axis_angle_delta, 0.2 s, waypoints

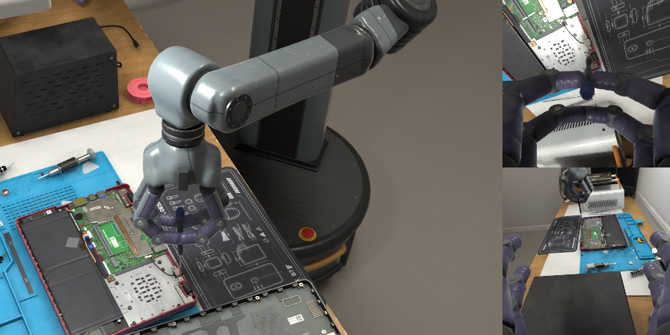R 501 -374 260, 61 73 -29, 74 -66 -9, 151, tips 22 -87 176, 22 87 176, -22 87 176, -22 -87 176. L 823 43 147, 18 6 -98, -39 92 -1, 4, tips 22 12 156, 22 -11 156, -22 -7 154, -22 7 154. Camera 1526 309 1039, -70 -17 -70, -31 95 9

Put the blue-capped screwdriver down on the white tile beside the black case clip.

right position: -0.1 0.0 0.1
left position: -2.0 -1.9 2.7; rotation: -0.25 -0.37 -0.90 7.5; gripper: 0.0; thumb: 0.0 -0.9 -0.5; index: 0.2 1.7 -1.1; middle: 0.0 1.1 -0.7; ring: 0.0 -1.2 -0.7
